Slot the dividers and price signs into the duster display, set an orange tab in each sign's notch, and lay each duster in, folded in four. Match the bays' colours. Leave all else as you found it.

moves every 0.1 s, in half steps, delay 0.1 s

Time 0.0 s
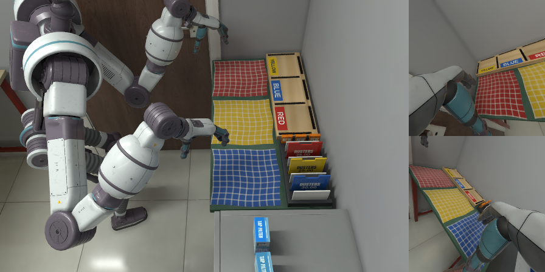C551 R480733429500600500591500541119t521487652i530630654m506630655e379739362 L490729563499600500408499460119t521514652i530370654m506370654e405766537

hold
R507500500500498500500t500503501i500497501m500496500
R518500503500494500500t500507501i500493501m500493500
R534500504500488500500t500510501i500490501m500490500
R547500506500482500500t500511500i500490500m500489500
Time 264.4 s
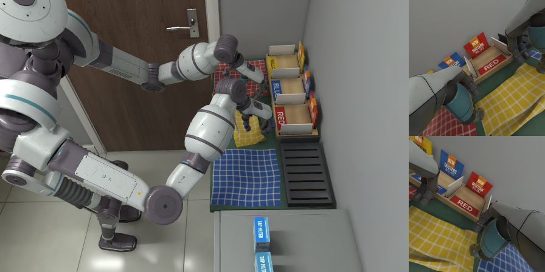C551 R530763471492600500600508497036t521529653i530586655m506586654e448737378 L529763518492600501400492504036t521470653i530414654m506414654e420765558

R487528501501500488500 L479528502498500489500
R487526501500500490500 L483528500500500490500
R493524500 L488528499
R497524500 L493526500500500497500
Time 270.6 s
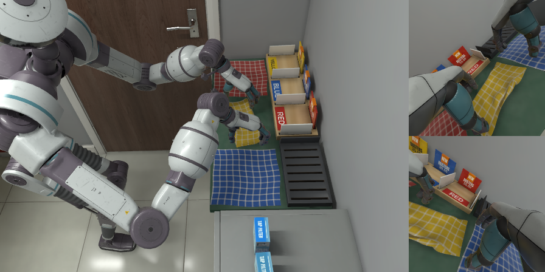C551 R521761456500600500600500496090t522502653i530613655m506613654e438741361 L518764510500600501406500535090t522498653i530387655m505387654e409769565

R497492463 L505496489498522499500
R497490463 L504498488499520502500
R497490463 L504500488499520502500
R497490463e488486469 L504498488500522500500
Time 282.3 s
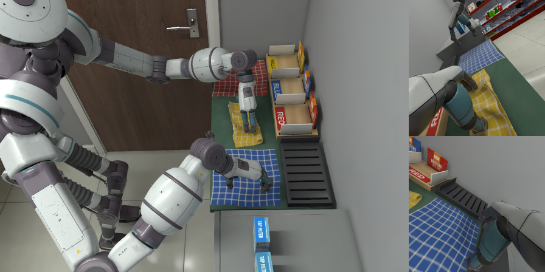C551 R516756403500600500600500496090t522502653i530613655m506613654e411730323 L523773493500600499484501599088t521493653i530389655m506381654e428758562

L501506491
L501504491t500499500i500500499m500501500
L501504491
L501506491i500501500
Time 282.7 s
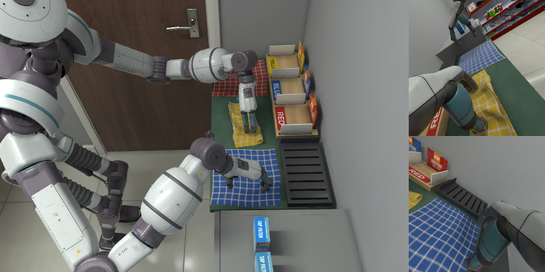C551 R516756403500600500600500496090t522502653i530613655m506613654e411730323 L523773492500600499484501599086t521493653i530389655m506384654e428758562

L501504491t500498500m500500501
L501504491
L501506491
L501506491t500498500m500499500
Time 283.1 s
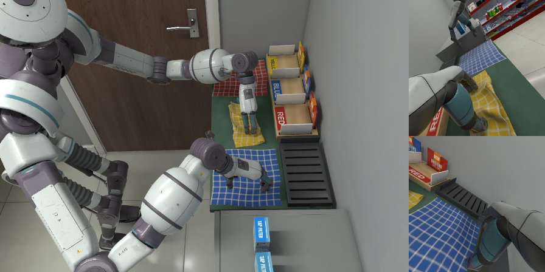C551 R516756403500600500600500496090t522502653i530613655m506613654e411730323 L523773491500600499484501599083t521492653i530391655m506386654e429758561

L501506491i500501500
L501504491
L501504496t500498500m500499500
hold
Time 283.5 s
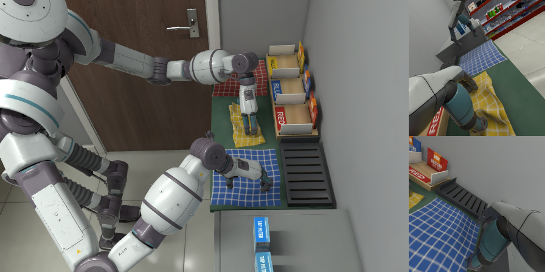C551 R516756403500600500600500496090t522502653i530613655m506613654e411730323 L524773489500600499484501599081t521491653i530392655m506387654e429758560

hold
L500498500i500500499
L500494500
L501488498t500498500
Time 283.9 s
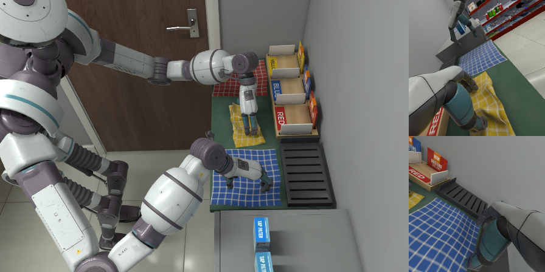C551 R516757403500600500600500496090t522502653i530613655m506613654e411730323 L524773489500600499484501599080t521490653i530393654m506387654e429758560

L501480498t500505500i500496500m500502500
L501472498t500509500i500493500m500498500
L500470500t500511500i500491500m500495500
L500470500502500501500
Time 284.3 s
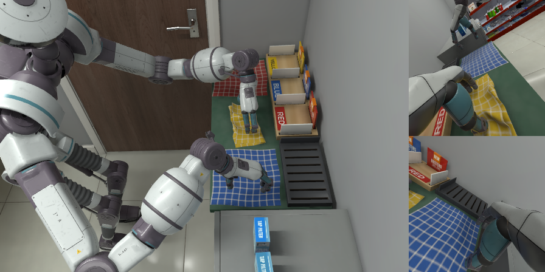C551 R516757403500600500600500496090t522502653i530613655m506613654e411730323 L524768489500600500484500599088t521496653i530388654m506387654e431756560

L500472500
L501472498
L501476498
L501482498
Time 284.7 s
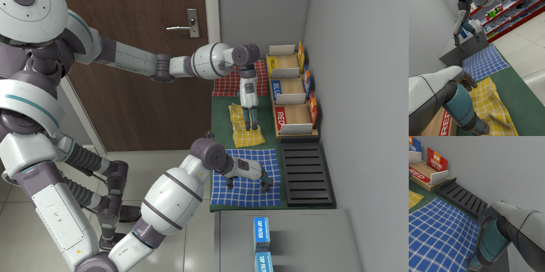C551 R516757403500600500600500496090t522502653i530613655m506613654e411730323 L524762489500600501484499599097t521501653i530383654m506383654e433754560

L500490500
L500494500
hold
hold
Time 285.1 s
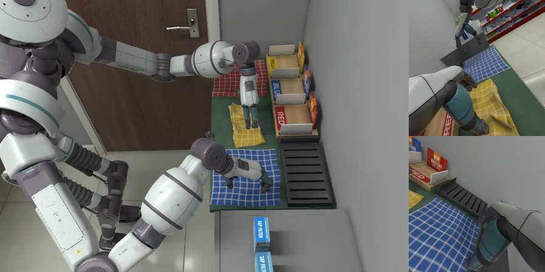C551 R516757403500600500600500496090t522502653i530613655m506613654e411730323 L524760488499600501484499599097t521501653i530383654m506383654e434753560

hold
R496500502500496500500i500499500 L503500495500502500500t500495500i500506500m500504500
R493500507500490500500t500505500i500497500m500498500 L506500487t500494500m500506500
R489500509500484500500t500501500i500498500 L508498479501502498500
R485500511500480500500t500502500i500498500 L511498471501502498500t500494501i500504501
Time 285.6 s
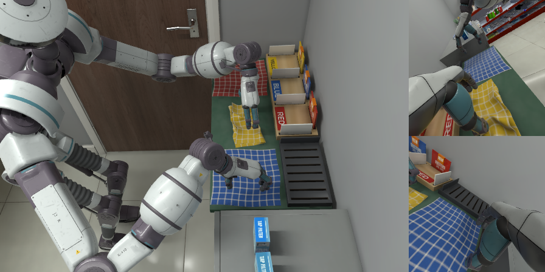C551 R515757404500600500600500501087t522504653i530611655m506612654e411730323 L525760487499600501485499599088t521496653i530388654m506387654e435753559

R481500513500476500500i500501500 L514496463500504500500t500499500i500500501
R477500515500472500500 L516496460500504500500
R476500517500472500500i500501500 L518496461498504499500t500502500
R476500517502472501500 L517496458498504499500
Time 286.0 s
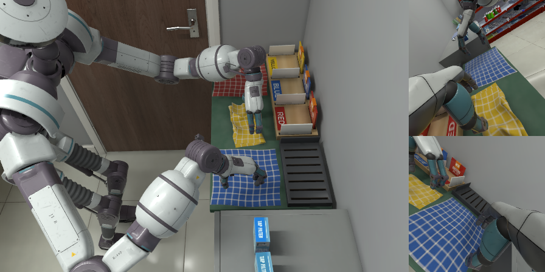C551 R511756407501600500598499520086t522505653i530611655m506612654e408728320 L528759479500600501488499599085t521494653i530389655m506388654e440751554

R477502518502470501500 L516498460500504500500
R477500518500470500500 L517496458500504500500
R476500517500472500500 L517496458498504499500
R476500517502472501500 L517496458500504497500
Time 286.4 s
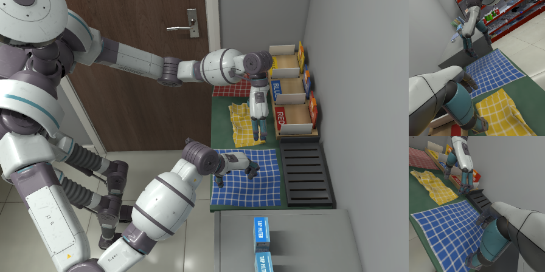C551 R505756411501600499591500541086t522505653i530611655m506611654e406726318 L532759470499600500491499600086t521495653i530389655m506388654e444749547

R477500518500470503500 L516496460501504498500
R478500517500470503500 L516498460500504500500
R480500515502472501500 L516498457498504499500
R481502516500472500500 L513500458498504499500
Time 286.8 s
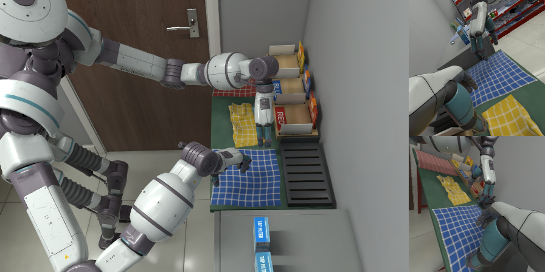C551 R500757415500600499580501560086t522505653i530611655m506611654e405725316 L535758461500600500494500600086t521495653i530389655m506388654e449746540

R483502517500470500500 L508502457
R488504516502470501500e507492500 L510502458501504498500e517484480
R492506514502472501500 L508504457e519476491
R495508514502472501500 L506506457500504500500e515482486
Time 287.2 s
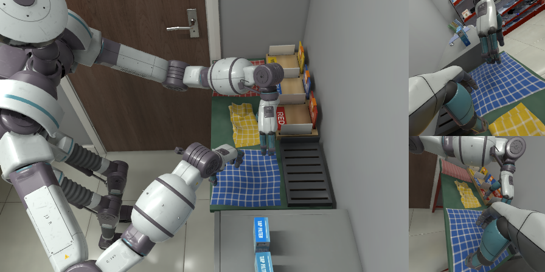C551 R497757419500600500565500576086t522505653i530611655m506611654e406724316 L538758452500600501497499600086t521495653i530389655m506388654e452743533

R494508515502470501500 L504506456e510490475
R492508514499470502500 L505506455498502499500
R494506513499472502500 L507504456498504499500
R494508515500472500500 L506506457
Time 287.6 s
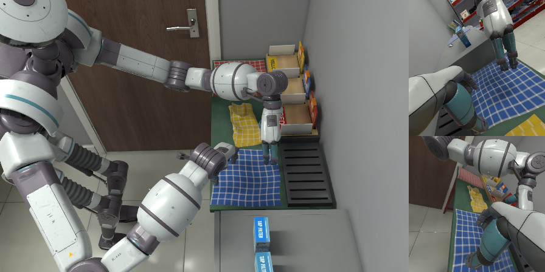C551 R496759422500600499547501588086t522505653i530611655m506611654e408724318 L539760442500600500499500600086t521495653i530389655m506388654e455740529

R494508515500472500500 L506506457500502500500
R492508514500472500500 L504506456500504500500
R494508513500470500500 L505508459
R495508514500470503500 L503510461498504499500
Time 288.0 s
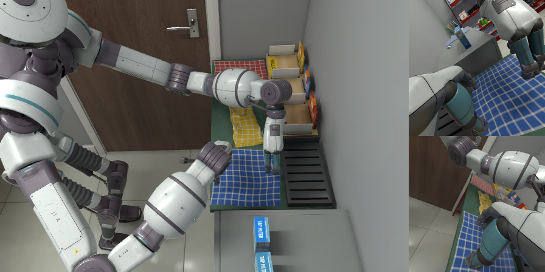C551 R494760425501600500527500596086t522505653i530611655m506611654e412725320 L540761433500600500502500600086t521495653i530389655m506388654e457738521

R495512514500474503500 L504514466
R496516512500478500500 L505518472
R495522511500482500500 L504522481
R497526508499488502500 L501524488501502498500
